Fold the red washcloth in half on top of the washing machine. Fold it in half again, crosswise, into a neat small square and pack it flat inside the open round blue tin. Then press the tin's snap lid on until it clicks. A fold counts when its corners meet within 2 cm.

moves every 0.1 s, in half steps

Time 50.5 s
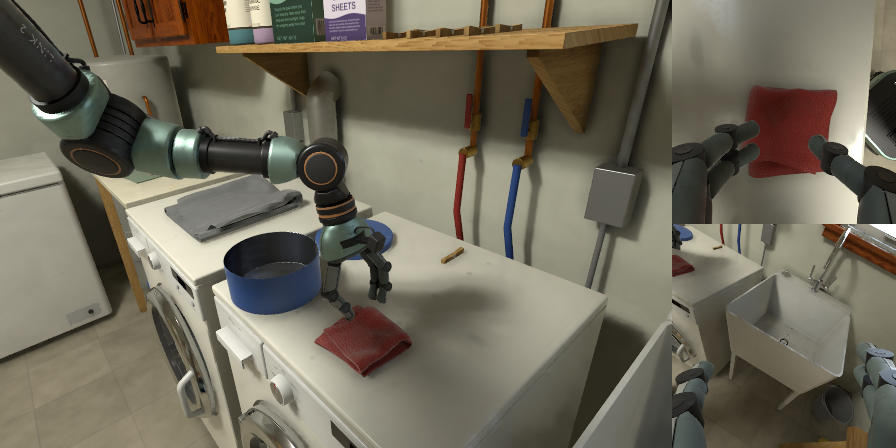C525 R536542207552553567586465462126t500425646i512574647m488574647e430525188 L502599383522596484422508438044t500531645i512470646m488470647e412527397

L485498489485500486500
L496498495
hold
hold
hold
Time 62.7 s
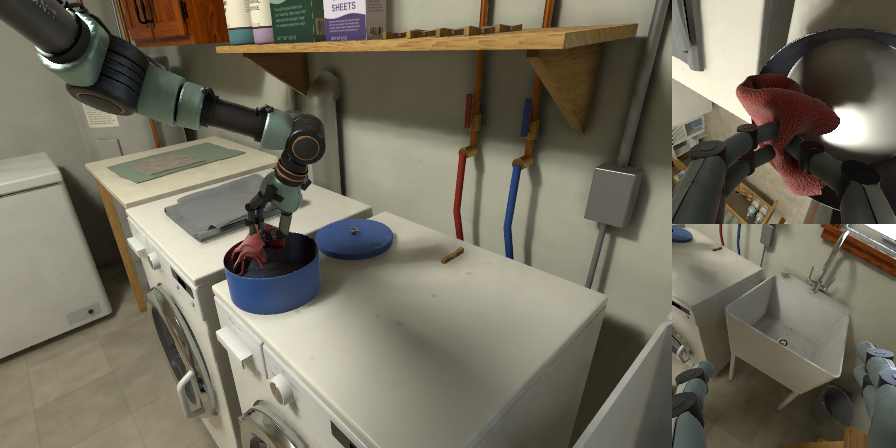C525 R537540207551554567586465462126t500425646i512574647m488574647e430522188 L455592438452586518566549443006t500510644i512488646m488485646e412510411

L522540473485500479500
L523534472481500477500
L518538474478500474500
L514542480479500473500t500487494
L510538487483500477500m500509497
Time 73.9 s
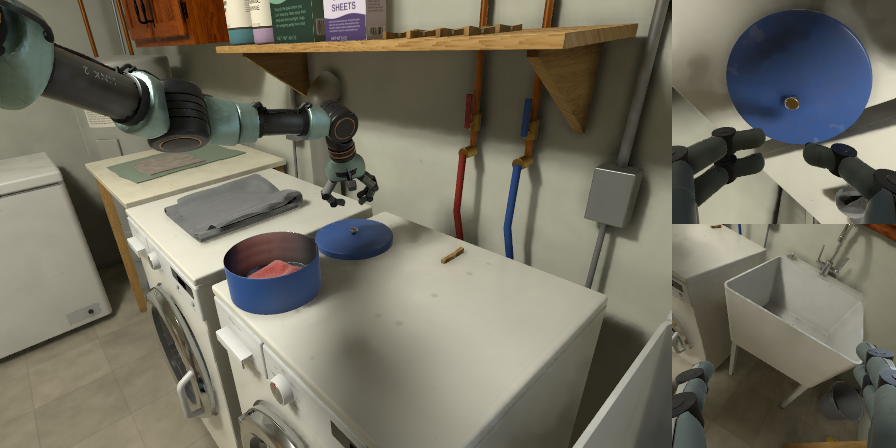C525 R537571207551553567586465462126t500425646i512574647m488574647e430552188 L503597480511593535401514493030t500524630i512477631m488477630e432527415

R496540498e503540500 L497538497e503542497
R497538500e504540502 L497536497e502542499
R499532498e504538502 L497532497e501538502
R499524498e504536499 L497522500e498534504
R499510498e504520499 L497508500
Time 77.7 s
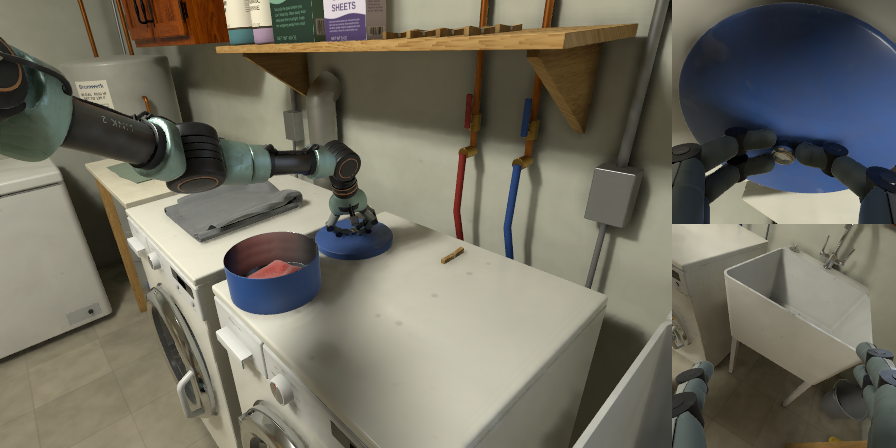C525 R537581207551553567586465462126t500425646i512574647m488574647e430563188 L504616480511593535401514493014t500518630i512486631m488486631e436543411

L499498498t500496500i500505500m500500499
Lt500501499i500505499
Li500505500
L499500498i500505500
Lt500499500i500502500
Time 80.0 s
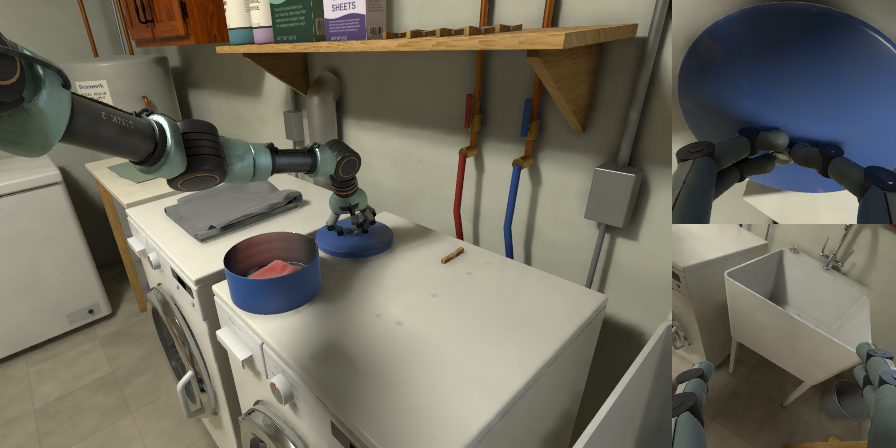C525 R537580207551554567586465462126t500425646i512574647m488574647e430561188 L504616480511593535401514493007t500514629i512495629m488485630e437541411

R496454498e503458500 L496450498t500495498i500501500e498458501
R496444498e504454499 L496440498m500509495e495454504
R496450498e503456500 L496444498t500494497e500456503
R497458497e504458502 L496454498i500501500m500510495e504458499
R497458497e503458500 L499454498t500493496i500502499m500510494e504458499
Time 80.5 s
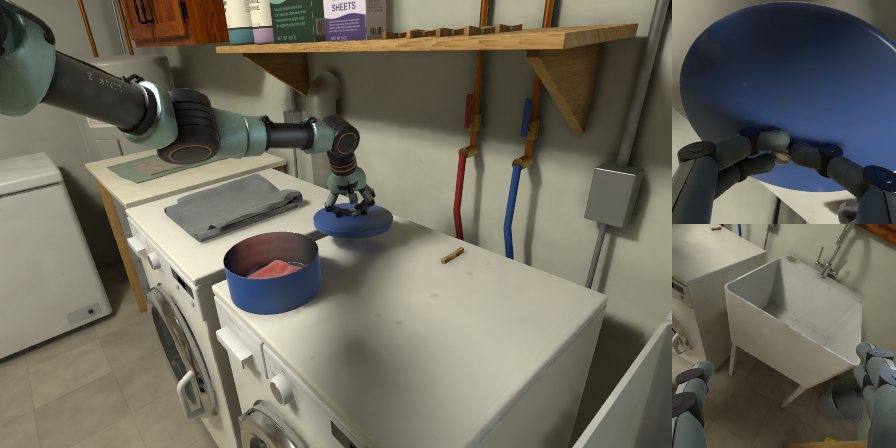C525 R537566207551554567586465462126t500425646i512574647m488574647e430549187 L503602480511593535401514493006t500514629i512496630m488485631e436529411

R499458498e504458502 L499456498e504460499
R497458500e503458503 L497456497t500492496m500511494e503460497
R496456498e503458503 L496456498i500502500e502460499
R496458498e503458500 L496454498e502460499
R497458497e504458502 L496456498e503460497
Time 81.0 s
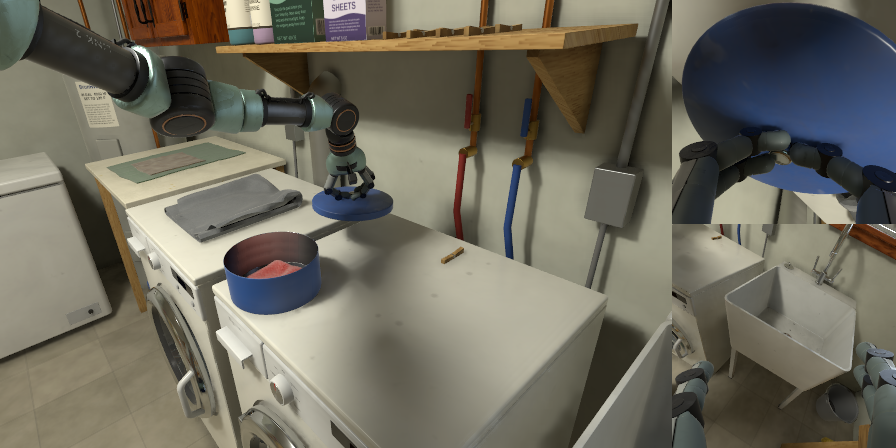C525 R537555207551554567586465462126t500425646i512574647m488574647e430538187 L504591480511593535401514493005t500513629i512497630m488485631e436518411

R497456497e504458502 L497454497e504458499
R497460497e504458502 L497456497e504460499
R497464500e503460503 L497460497e506462498
R497468500e501460504 L497466497e510462494
R496480498e503472503 L497478497e510474494
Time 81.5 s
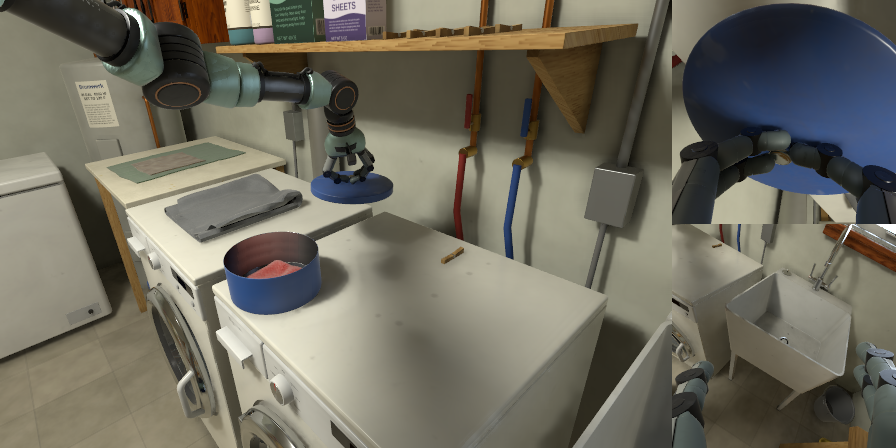C525 R537544207551554567586465462126t500425646i512574647m488574647e430527188 L504581480511593535401514493005t500513629i512497630m488485631e437506411

Lt500493496i500501500m500512493
hold
hold
hold
R497496497 L496494498
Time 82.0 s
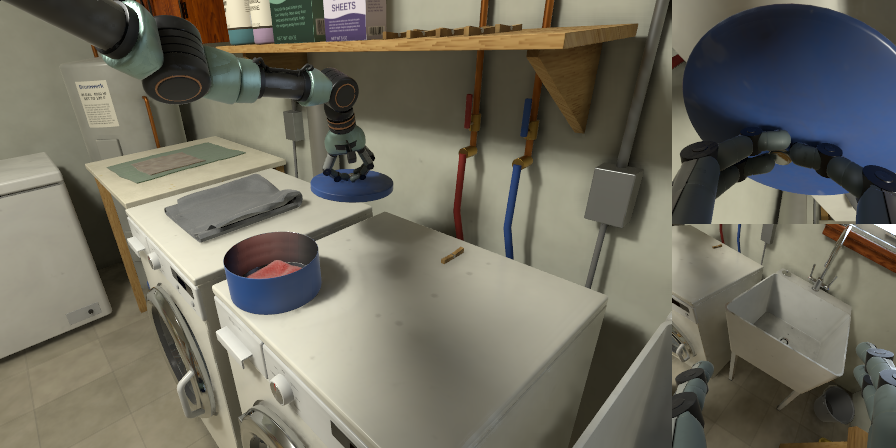C525 R537544207551554567586465462126t500425646i512574647m488574647e430526188 L504580480511593535401514493005t500513629i512497630m488485631e437505411

L492494494500498500500
L484496485500492500500
L472500471500482500500
L458502457500474500500
L449504446500468500500
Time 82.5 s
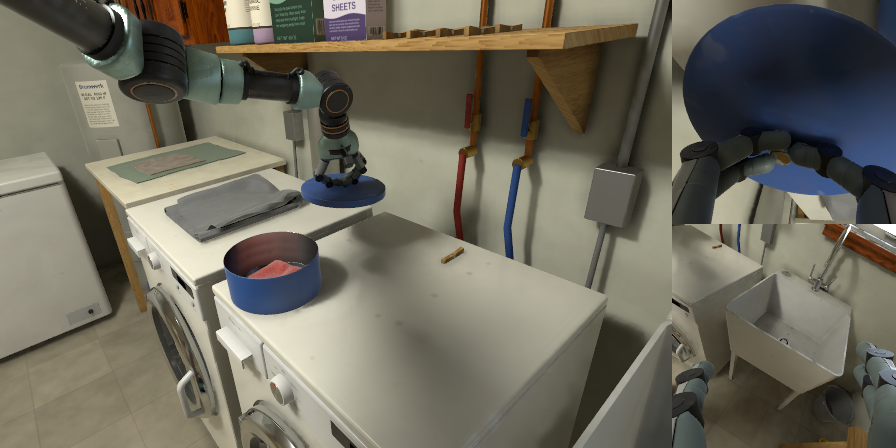C525 R537544207551554567586465462126t500425646i512574647m488574647e430526188 L498581474506593537403514481005t500513629i512497630m488485631e428506414

L449504444500466500500
L448504442499466498500
L449504444499466498500
L449506444500464500500
L450504445498464501500
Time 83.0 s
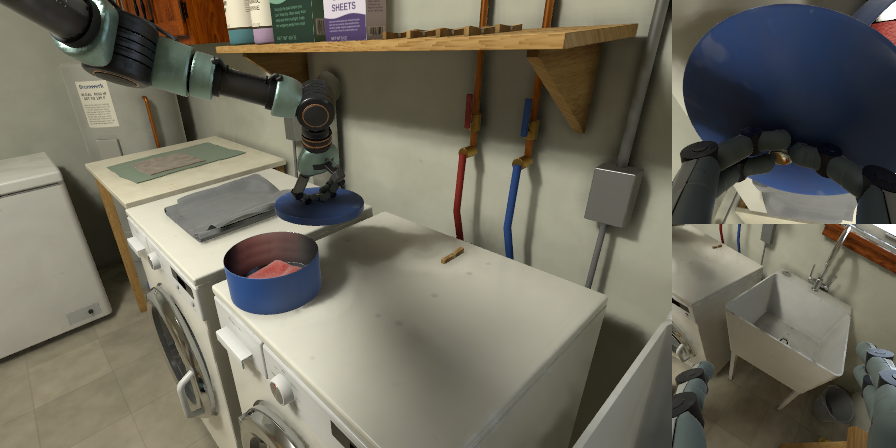C525 R537544207551553567586465462126t500425646i512574647m488574647e430526188 L483583457493593537416515448005t500513629i512497630m488485631e415500419

L449504446498466501500m500513492
L449504446500466500500
L449504446500466500500
L450504448500466500500
L448506445498466501500
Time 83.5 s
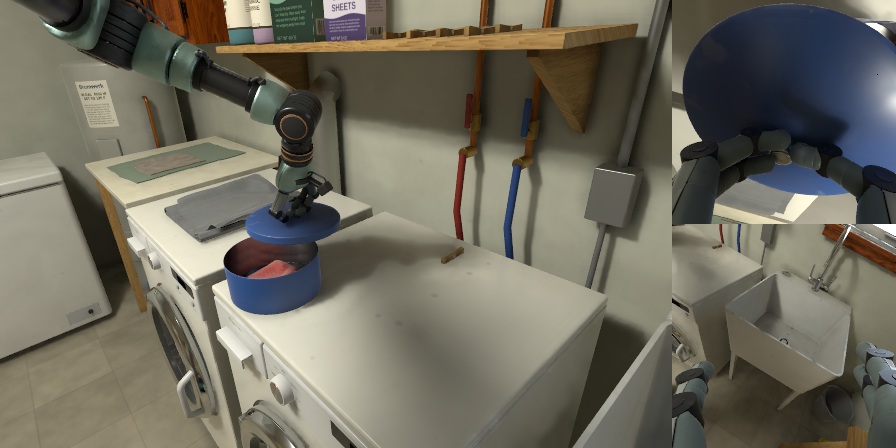C525 R537544207551553567586465462126t500425646i512574647m488574647e430526188 L470586442482593533437515424005t500513629i512497630m488485631e411493422

L449504446497466500500
L453508451500468500500
L463518460500474500500
L474528472500482500500t500493497i500500501
L487532488
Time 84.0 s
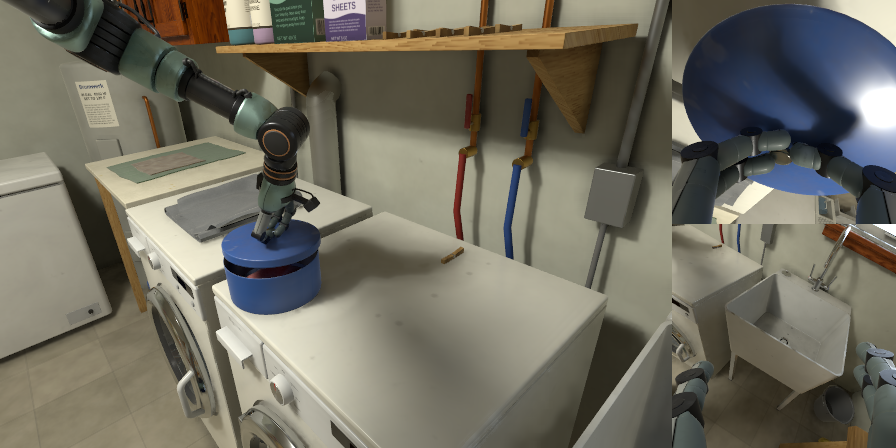C525 R537544207551553567586465462126t500425646i512574647m488574647e430526188 L460591432475593528456515411005t500513629i512497630m488485631e407494422

L495532497
L499524498
L499514498
hold
hold
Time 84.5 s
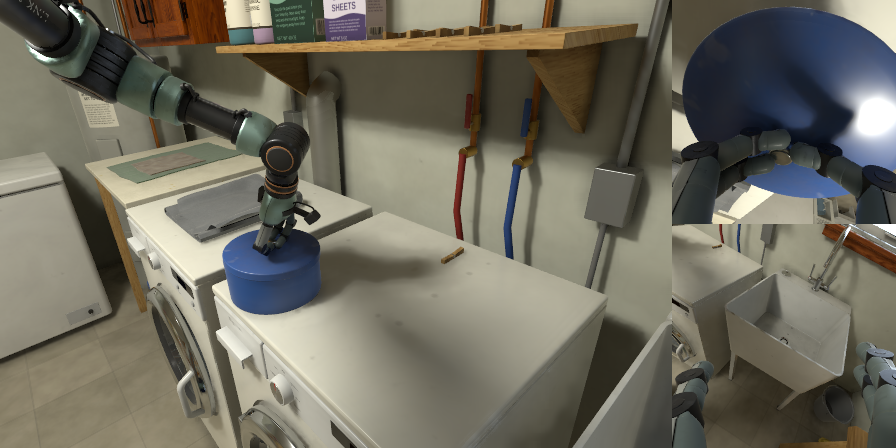C525 R537544207551554567586465462126t500425646i512574647m488574647e430526188 L460597432475593528456514411005t500514630i512497631m488485631e405504417

hold
hold
L497498500
L497502500
L499506498
L499506498499500498500
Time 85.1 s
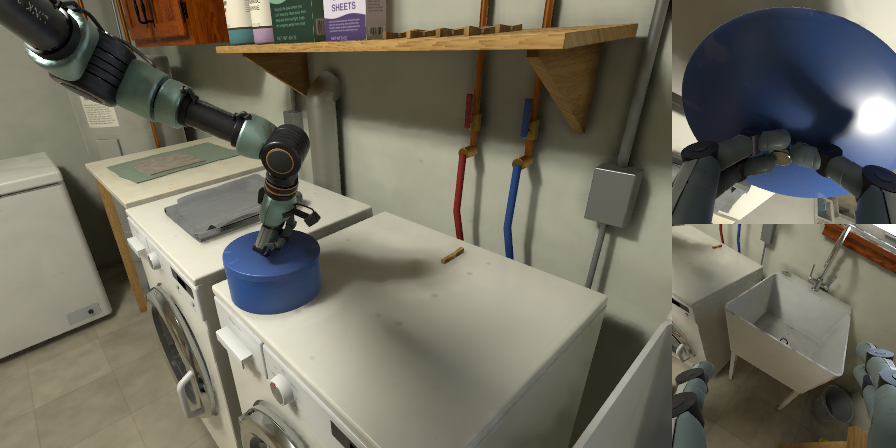C525 R537544207551553567586465462126t500425646i512574647m488574647e430526188 L460598432475593528456514411005t500514630i512497631m488485631e405505417

L499506498
L499508498
L499508498
L499496498
hold
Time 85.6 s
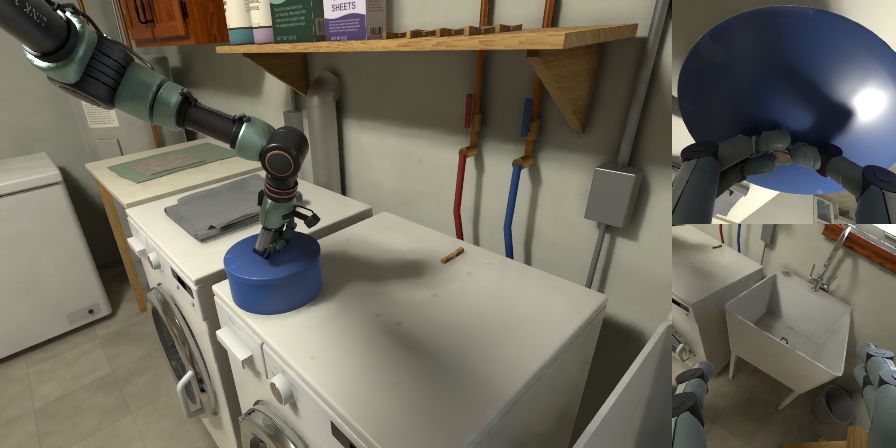C525 R537544207552553567586465462126t500425646i512574647m488574647e430526188 L460598432475593527456514411005t500514630i512497630m488485631e404506416

L498496501
hold
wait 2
L497500500
L497504500
L497506500
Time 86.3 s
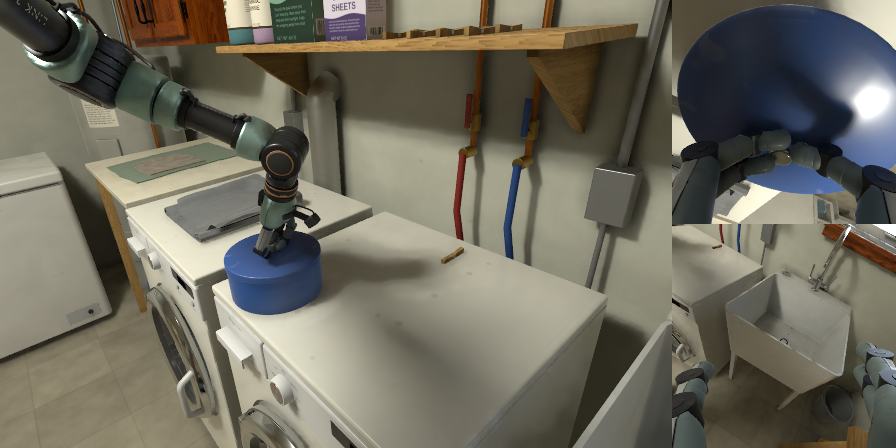C525 R537544207552553567586465462126t500425646i512574647m488574647e430526188 L460599432475593527456514411005t500514630i512497630m488485631e404506416

L497508500
hold
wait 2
L497508500i500498502
hold
hold
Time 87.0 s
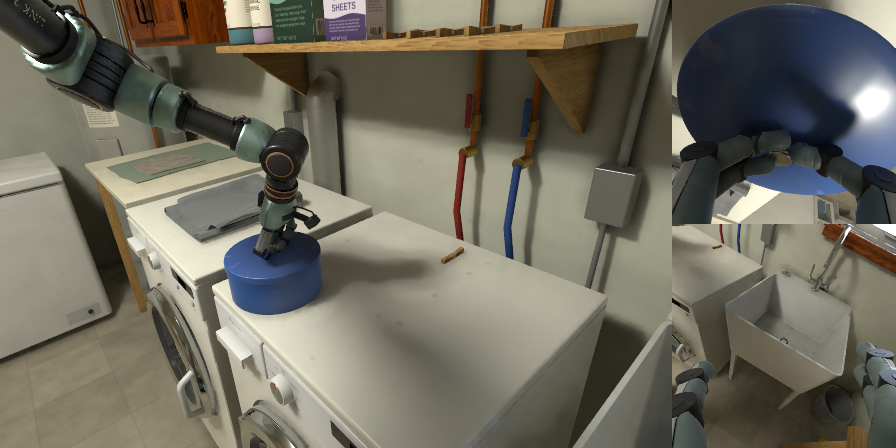C525 R536544207552553567586465462126t500425646i512574647m488574647e431526188 L460599432475593528456515411005t500514630i512497629m488486630e404507415

L498496501t500494497i500499502m500510494
Lt500498499i500500501m500504498
L498496501t500501500i500500499m500500499
Lt500502500i500498499m500498500
L496494498t500503499i500496499m500497499
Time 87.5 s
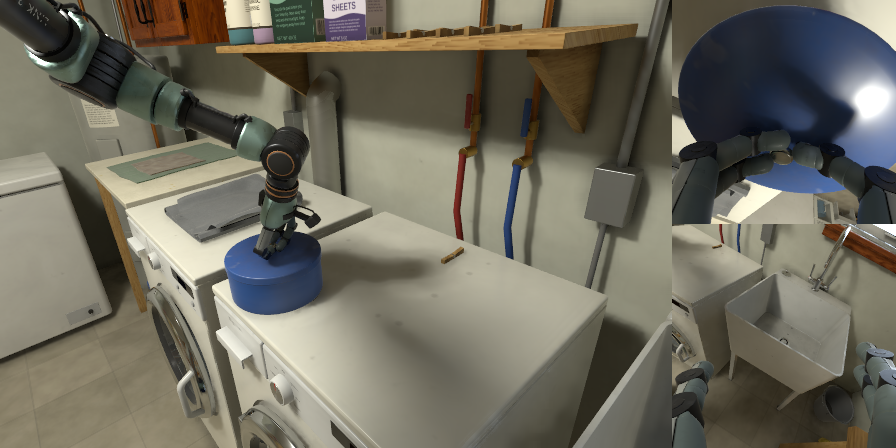C525 R537544207551554567586465462126t500425646i512574647m488574647e430526188 L460599432475593527456514411009t500516630i512496629m488484631e404506416

Lt500504500i500495500m500496500
L499494498t500511501i500482501m500489500
L499494498t500517501i500476501m500482505
L497488500t500515502i500478502m500485504
L500480503i500485501m500493500
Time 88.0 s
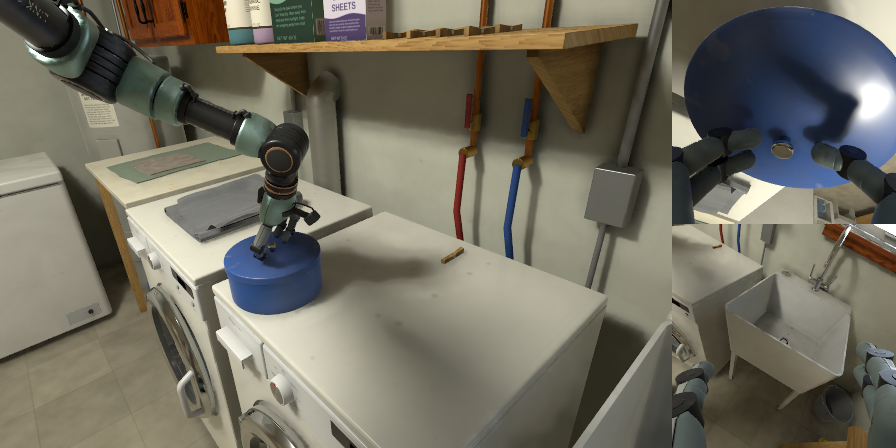C525 R537544207551554567586465462126t500425646i512574647m488574647e430526188 L460597432475593527456514411046t500533631i512472631m488467634e405504417

L513470512
L527464522t500501499i500497501
L543464535
L552470542
L551476541
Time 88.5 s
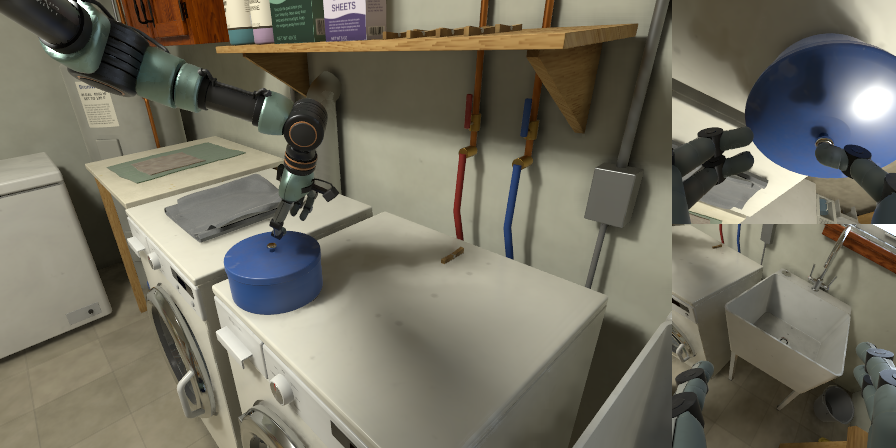C525 R537544207551554567586465462126t500425646i512574647m488574647e430526188 L471588441475593527456514411050t500534631i512467632m488467632e411503418

L544480536
L531484527
L520488517
L506492508
L500496503
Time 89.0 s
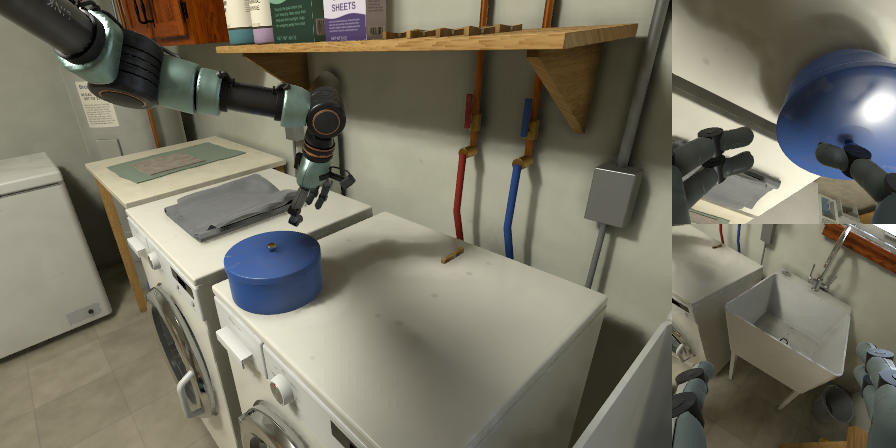C525 R537544207551553567586465462126t500425646i512574647m488574647e430526188 L478586446475593527456514411050t500534631i512467632m488467632e417508415

hold
L499498498
hold
L499498498500498500500
hold
hold
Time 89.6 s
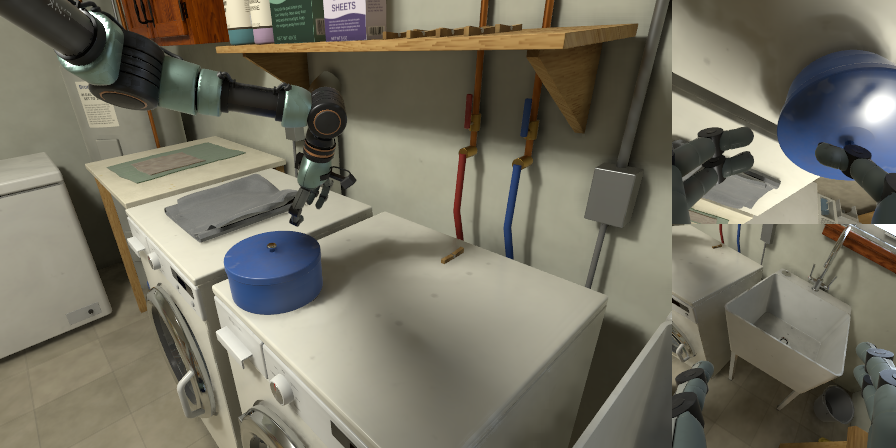C525 R537544207551554567586465462126t500425646i512574647m488574647e430526188 L478586446475593527457514411050t500534631i512467632m488467632e418508414

hold
hold
hold
hold
hold
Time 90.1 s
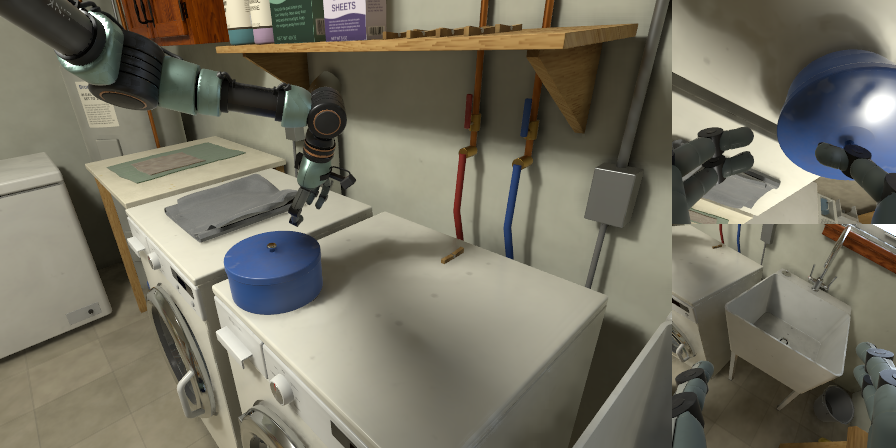C525 R537544207551553567586465462126t500425646i512574647m488574647e430526188 L478586446475593527457514411050t500534631i512467632m488467632e418508415

hold
hold
hold
hold
hold
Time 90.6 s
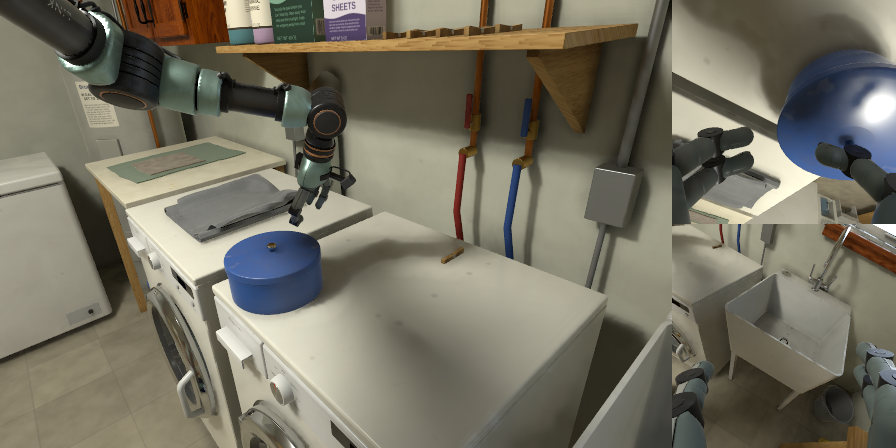C525 R537544207551553567586465462126t500425646i512574647m488574647e430526188 L478586446475593527457514411050t500534631i512467632m488467632e418508415

done
